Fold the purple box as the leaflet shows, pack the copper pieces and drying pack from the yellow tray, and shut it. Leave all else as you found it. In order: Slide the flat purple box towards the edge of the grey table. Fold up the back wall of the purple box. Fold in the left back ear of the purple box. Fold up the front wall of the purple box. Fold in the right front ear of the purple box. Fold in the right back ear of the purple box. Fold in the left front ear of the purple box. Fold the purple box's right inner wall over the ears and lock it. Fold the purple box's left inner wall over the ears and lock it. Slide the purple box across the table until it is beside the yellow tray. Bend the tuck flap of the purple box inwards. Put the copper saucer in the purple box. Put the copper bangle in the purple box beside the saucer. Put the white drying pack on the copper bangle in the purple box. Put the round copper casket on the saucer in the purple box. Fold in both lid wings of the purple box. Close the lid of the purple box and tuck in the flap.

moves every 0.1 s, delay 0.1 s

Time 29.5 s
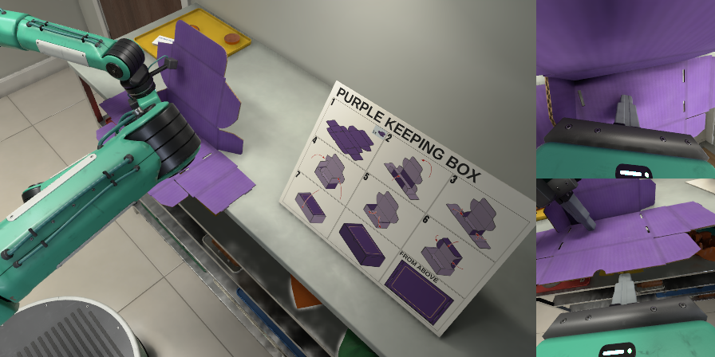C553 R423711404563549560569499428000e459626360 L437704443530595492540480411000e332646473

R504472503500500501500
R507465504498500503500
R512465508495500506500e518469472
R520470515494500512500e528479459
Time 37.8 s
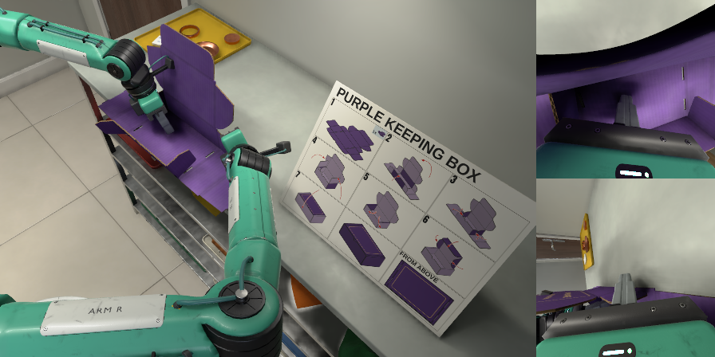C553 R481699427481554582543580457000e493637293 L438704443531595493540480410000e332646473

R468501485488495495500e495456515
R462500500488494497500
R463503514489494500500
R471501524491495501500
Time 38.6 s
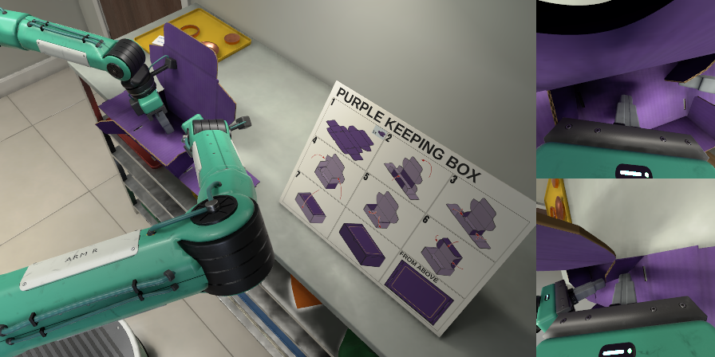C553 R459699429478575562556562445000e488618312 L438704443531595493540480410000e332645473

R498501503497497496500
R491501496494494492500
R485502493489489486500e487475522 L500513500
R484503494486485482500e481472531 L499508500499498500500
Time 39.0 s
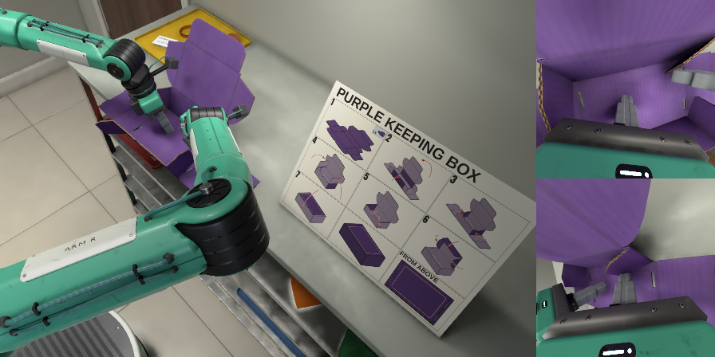C553 R458699432479578558560557445000e486616318 L438704443531595493540480410000e332645473

R486505499484484481500 L495492502496492499500
R490506502485485482500 L489473504493487497500
R492506502488488486500 L481457505489484495500
R494506501492492491500 L472454506487484494500e459489508
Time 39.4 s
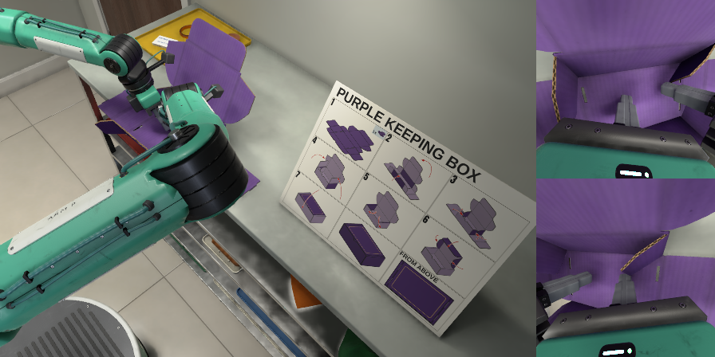C553 R453702430492594534585524453000e477607331 L436699444533594491548475416000e328644474

R496510501496495496500 L461460505484484493500
R499511501 L452468503482486491500
R500510500500500500500 L449482496483492490500
R500510500 L451496487486498491500
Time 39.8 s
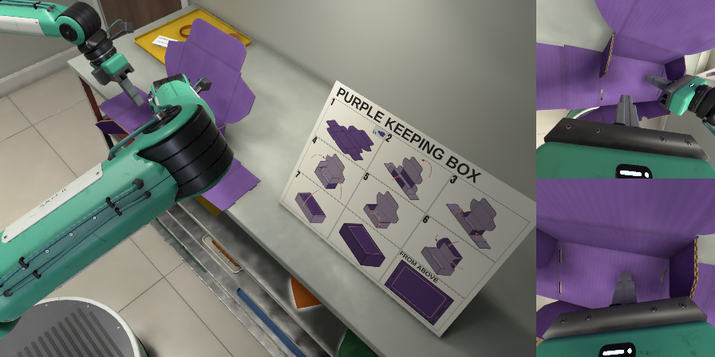C553 R451704431498596527590513459000e474606337 L423683446545588481561455434000e304642476

L451506475488501491500e436508488
L452509469490501492500e438503485
L468506478494501495500
L489502492
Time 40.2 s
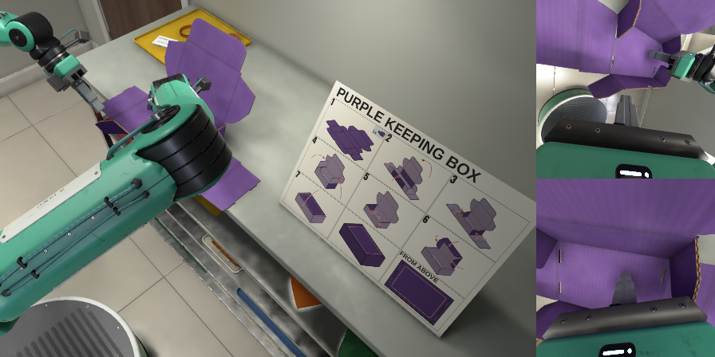C553 R451704431498596527590513459000e474607338 L398682437558574466554434449000e275645471

hold
L502501499
L501503499
L502517497498500499500
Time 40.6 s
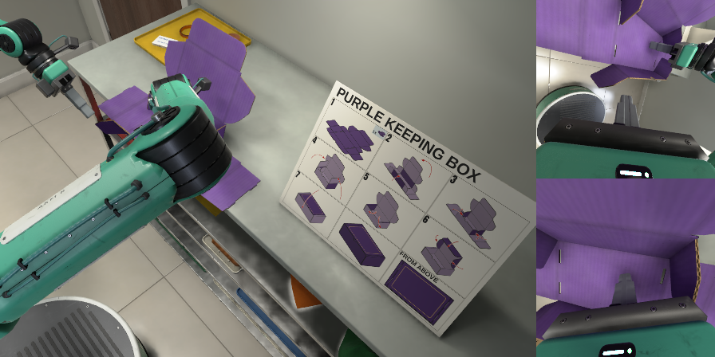C553 R451704431498596527590513459000e474607338 L395682435559572464553432449000e272645470

L504532495495500497500
L504536500
L504531508
L506519516500500500500
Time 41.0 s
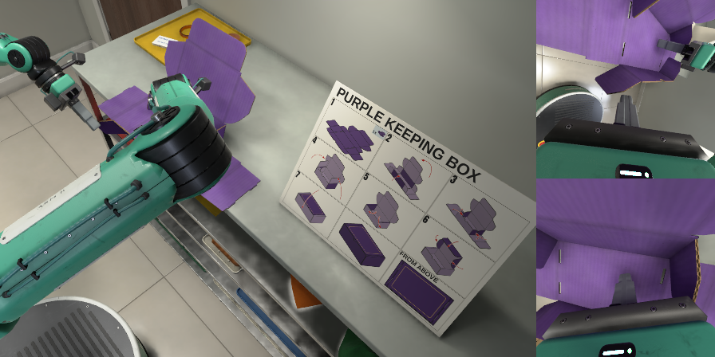C553 R451704431498596526590513459000e474607338 L396693435561569461551428453000e272649470

L509509524499501501500
L516505533499502503500
L524504536498504505500
L532503526498505507500e543505510
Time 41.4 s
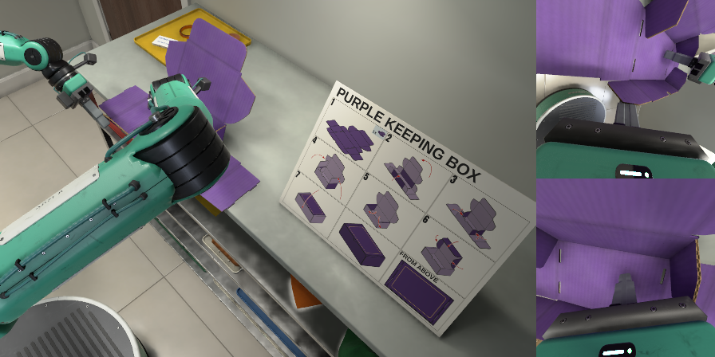C553 R451704431499596527590513459000e473607338 L400698444559570460551429452000e275652470

L539499512499505507500e552502510
L539498495501504507500e552499508
L533499482501504506500
L523499476501503505500
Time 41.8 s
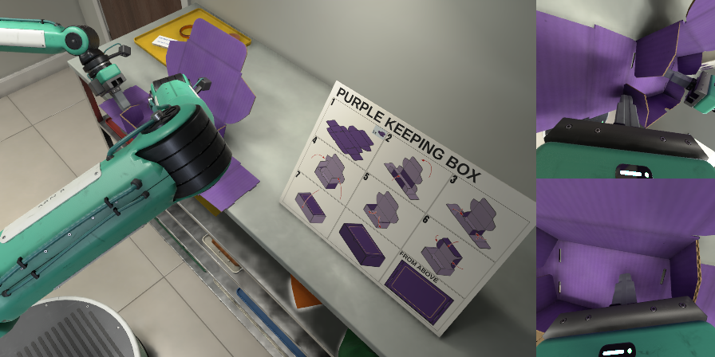C553 R451704431498596526590513459000e473607338 L415699450549574454555433450000e296653475

L514500474501502505500
L504500474501501504500
L498500476500501503500
L498500485
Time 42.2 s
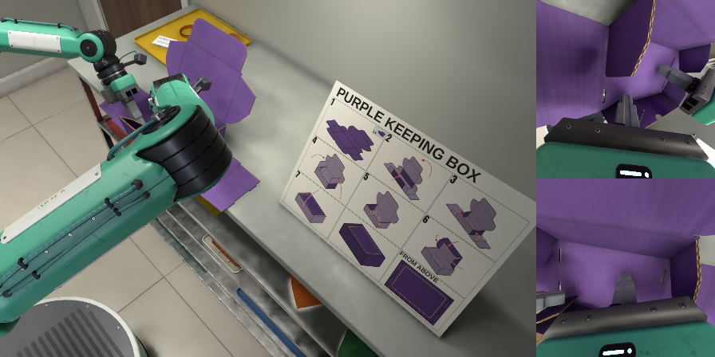C553 R451704431498596526590513459000e473607338 L421699440541578453558438447000e307653475

L502499495502500501500
L511494503507498503500
L519488508512498504500
L517484508513503505500
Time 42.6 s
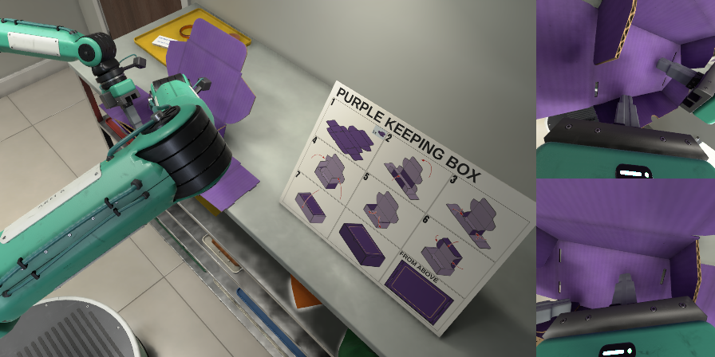C553 R451704431498596527590513459000e473607338 L422699437540580455559440445000e310651475

L509482507512511506500e528477499
L503481507512522505500
L500478508513532505500
L497476509514542505500
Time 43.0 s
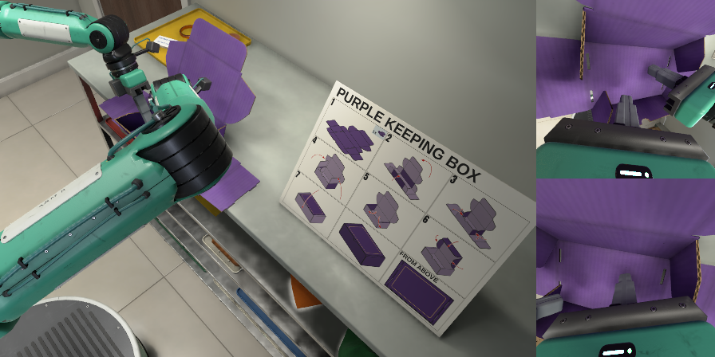C553 R451704431498596527590513459000e473607338 L427691440527591468552458426000e322642475

Re501507502 L494476510513546504500e528478494
L495485506508531503500
L498494502
hold
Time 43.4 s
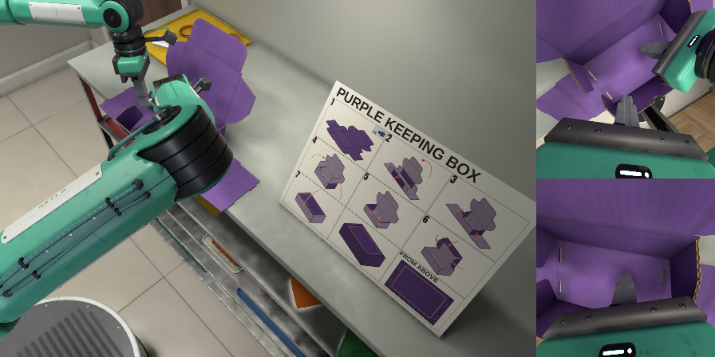C553 R451704431498596527590513459000e473607338 L426682444505597475505475403000e332634473

L500500501500500500500
hold
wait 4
L500501500
hold
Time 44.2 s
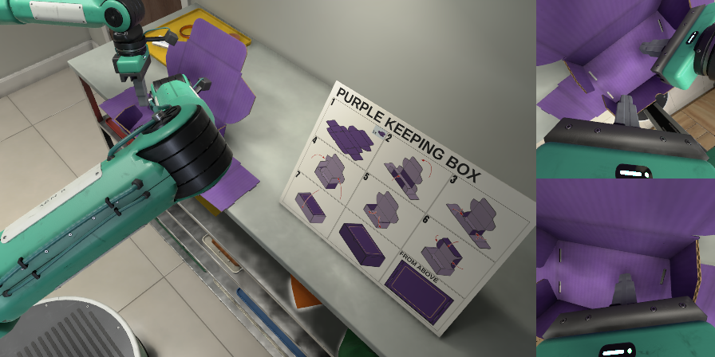C553 R451704431498596527590513459000e474607338 L426682444504597476503476403000e333634473

hold
hold
R498510499 L496501506504515499540
R497510497 L492502513509529498540
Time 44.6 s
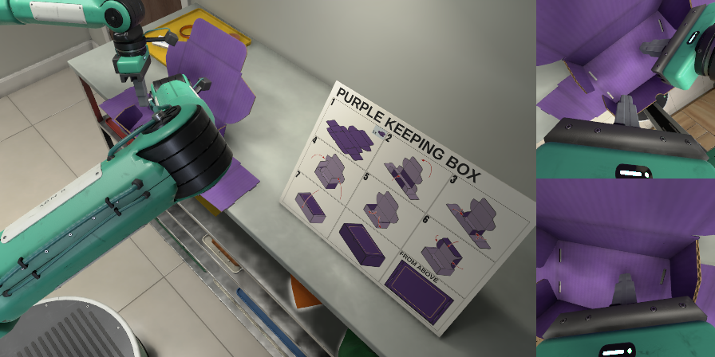C553 R451704431498596527590513459000e474607338 L426682444504597476504476403000e333634473

R495510496 L491502515511535497540
R494510494 L490501514511536497540e496495501
R492510493 L490501514511535497540e496494501
R492510492 L491501513510533498533e495495501
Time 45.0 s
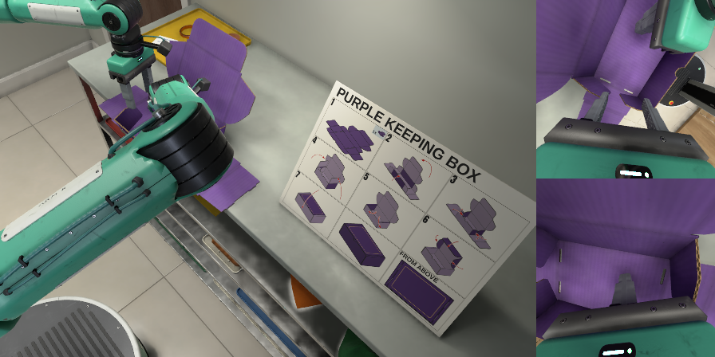C553 R451704431499596528590513459000e473606337 L422683450499599490457490410062e332633473

L494501507506521499500
hold
hold
hold
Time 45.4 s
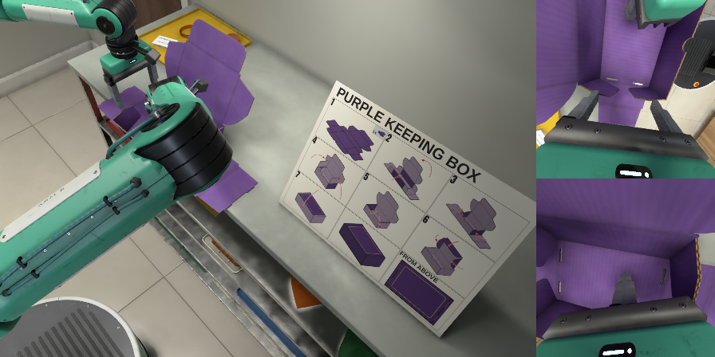C553 R450704430499596528590513459000e473605337 L419684454499600499431499428095e330632474

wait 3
L500499499
hold
hold
R501490496500507503500e500495498 L500499500
R505471497501514505500e501485489 L501499502501501500500
R510456495504517507500e505481477
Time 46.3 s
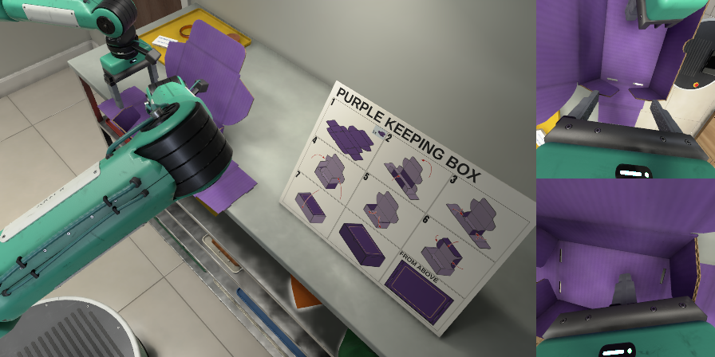C553 R450703430499596528589514456000e473604336 L420683454499600499431499427095e330631474

R511455485506516510500e511484465 L500500499
R514457470510514514500 L500501498
R517464457513512517500 L500502498
R522481447514506517500 L500503498
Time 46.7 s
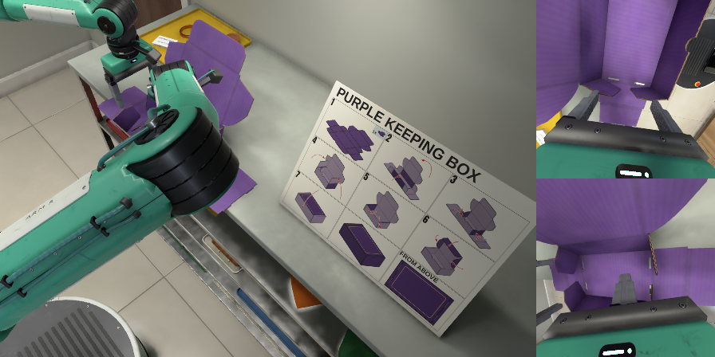C553 R455684424493592537573530439000e478596320 L420684455499600500431499428095e330631474

R524498444513501516500e527540414 L500504499
R527512442510498514500e519550418 L500505500
R527517443507498513500e509550426 L499505500
R525522445503500512500e501542438 L499506500
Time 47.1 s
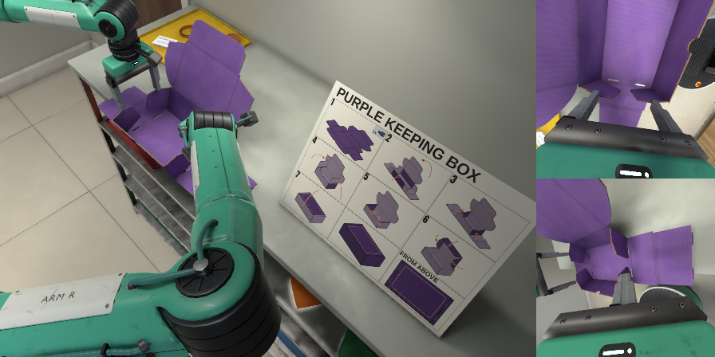C553 R465681401474580554559557443000e489610282 L420685454499600500431500428095e330632474

R522525451500502511500e497534453 L499506499
R520532456496506511500e495525464 L498509499499500500500
R518535462494509511500 L498511500
R510523478495506507500 L498512500
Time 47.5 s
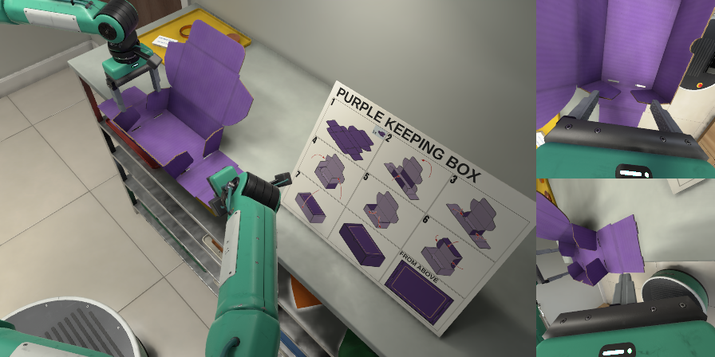C553 R475693378463574556546567442000e488625259 L420686454500600501431501428095e329633474

hold
hold
hold
hold
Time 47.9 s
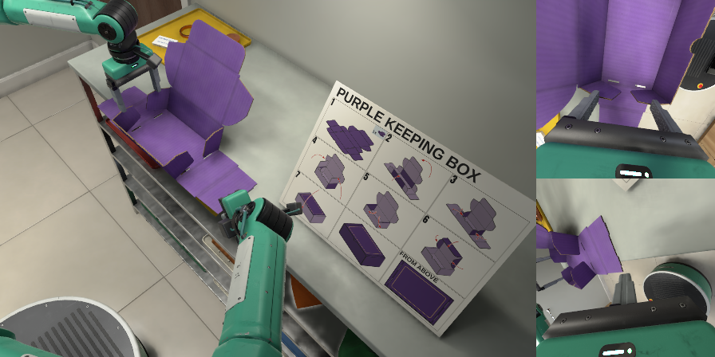C553 R478699373461574555539567437000e488628256 L420687454501600501431501428095e329633474

hold
hold
R499498501
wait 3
R499521501500501500500
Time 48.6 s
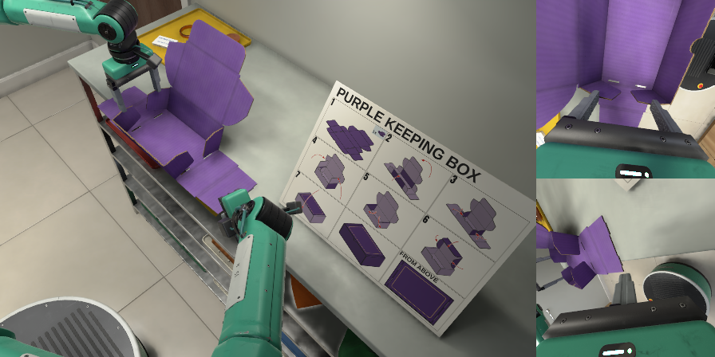C553 R478698373461574555539567437000e488628256 L420687454501600501431501428095e330633474

R497540502
R495535506
R492517511
R489503514e504498515
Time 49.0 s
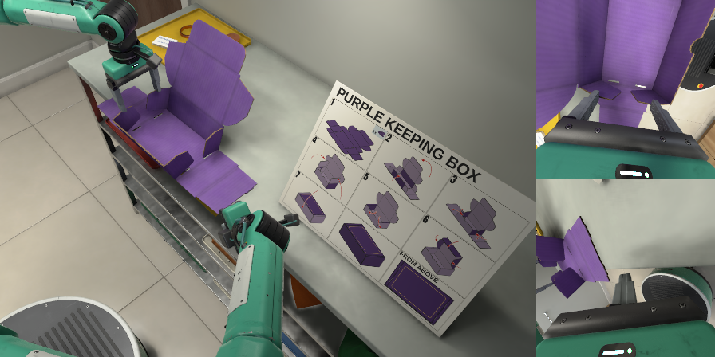C553 R477710374461574555538567437000e489632259 L420687454501600501431501428095e329633474

R488494515e504491517
R491481512
R494472507
R498475506
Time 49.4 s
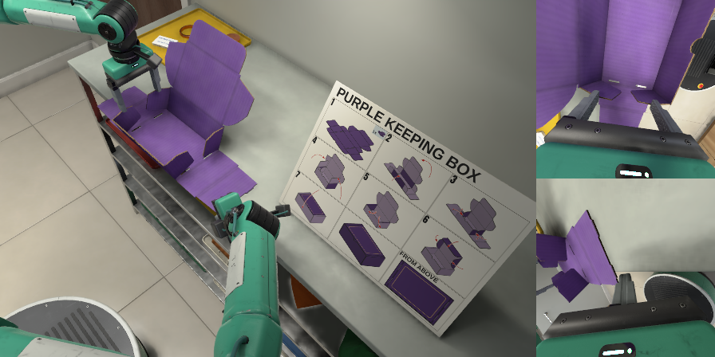C553 R473708379462574555538567436000e490629264 L420687454501600501431502428095e330633474

R502484510
R516492522501501500500
R529498532502502500500
R532499535504503499500e505506529
